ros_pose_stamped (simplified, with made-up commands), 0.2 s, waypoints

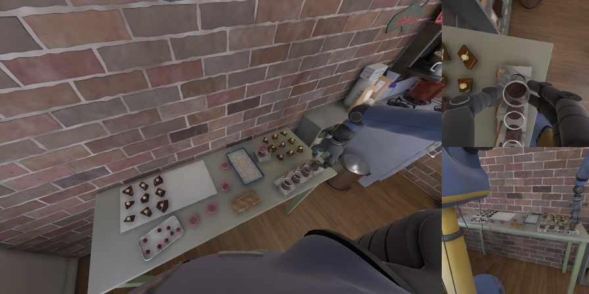R 562 -724 111, 7 -4 -100, -94 -33 -5, 44, tips 0 -33 176, 15 31 178, -15 34 178. Base. Camera 131 -27 882, 64 -12 -76, -19 -98 -1
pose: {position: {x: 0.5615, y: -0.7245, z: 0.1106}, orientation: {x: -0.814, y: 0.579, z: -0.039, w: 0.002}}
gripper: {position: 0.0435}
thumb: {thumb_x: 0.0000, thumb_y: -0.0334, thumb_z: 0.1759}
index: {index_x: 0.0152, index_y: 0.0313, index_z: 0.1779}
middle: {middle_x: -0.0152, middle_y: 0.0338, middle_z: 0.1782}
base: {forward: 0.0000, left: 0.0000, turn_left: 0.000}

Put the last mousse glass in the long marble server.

pose: {position: {x: 0.5613, y: -0.7246, z: 0.0999}, orientation: {x: -0.814, y: 0.579, z: -0.039, w: 0.002}}
gripper: {position: 0.0290}
thumb: {thumb_x: 0.0000, thumb_y: -0.0227, thumb_z: 0.1731}
index: {index_x: 0.0152, index_y: 0.0242, index_z: 0.1755}
middle: {middle_x: -0.0152, middle_y: 0.0232, middle_z: 0.1755}
